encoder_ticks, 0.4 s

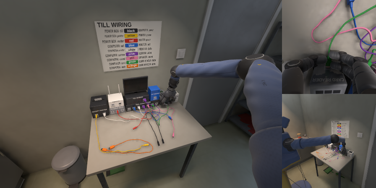R joints 102 50 -122 78 -60 11 30, 900 -515 835, 15 7 -99, 0 100 7, 6, tips 0 -17 159, 15 8 162, -15 15 161. Torso joints 663. Base. Head -17 32. Camera 143 -33 1500, 81 -24 -54, -29 -96 0
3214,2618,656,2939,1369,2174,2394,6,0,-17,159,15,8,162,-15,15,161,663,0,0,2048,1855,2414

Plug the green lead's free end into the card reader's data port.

3212,2610,656,2929,1366,2175,2392,0,0,-1,149,15,-7,153,-15,2,154,663,0,0,2048,1855,2414
